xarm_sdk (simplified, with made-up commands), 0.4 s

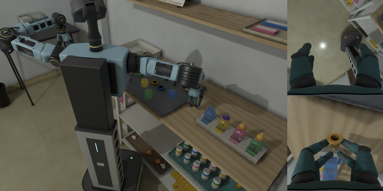R 164 -552 78, -7 -13 -99, 88 -48 0, 23, tips 19 -20 130, 19 20 130, -19 13 128, -19 -12 128. L 329 341 289, 0 0 -100, 0 -100 0, 112, tips 19 66 131, 19 -66 131, -19 -66 131, -19 66 131. Base. Camera -808 -388 893, 77 13 -62, 17 -99 0
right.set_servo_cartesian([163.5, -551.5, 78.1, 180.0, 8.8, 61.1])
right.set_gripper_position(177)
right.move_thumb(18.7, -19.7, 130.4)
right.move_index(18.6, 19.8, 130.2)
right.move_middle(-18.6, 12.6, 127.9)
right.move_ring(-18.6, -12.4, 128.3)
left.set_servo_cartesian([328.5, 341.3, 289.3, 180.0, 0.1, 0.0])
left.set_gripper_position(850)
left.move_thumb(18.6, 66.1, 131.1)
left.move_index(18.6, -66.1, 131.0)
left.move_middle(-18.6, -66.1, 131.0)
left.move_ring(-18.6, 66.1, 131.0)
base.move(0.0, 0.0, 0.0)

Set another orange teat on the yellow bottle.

right.set_servo_cartesian([178.5, -561.8, 88.0, 179.9, 20.8, 76.4])
right.set_gripper_position(66)
right.move_thumb(18.7, -14.4, 128.9)
right.move_index(18.6, 11.8, 127.6)
right.move_middle(-18.6, 12.3, 127.8)
right.move_ring(-18.6, -11.8, 127.8)
left.set_servo_cartesian([328.7, 341.2, 289.3, 179.9, 0.1, 0.0])
base.move(-0.2, -0.1, 0.0)
